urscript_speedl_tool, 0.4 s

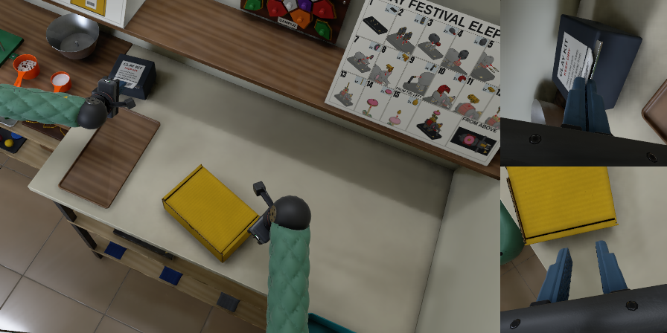R 106 1120 411, -25 94 23, 67 0 74, 28. L -311 1188 885, 21 49 84, -12 87 -48, 0. Camera 1281, 7 89 46, 100 -8 0

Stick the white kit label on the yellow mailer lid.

speedl(in_tool([0.001, 0.000, 0.000, 0.00, 0.00, 0.00]), a=5) # right
rq_move(190) # right
speedl(in_tool([0.013, -0.058, -0.052, -0.02, 0.02, 0.01]), a=5) # left
rq_move(255) # left
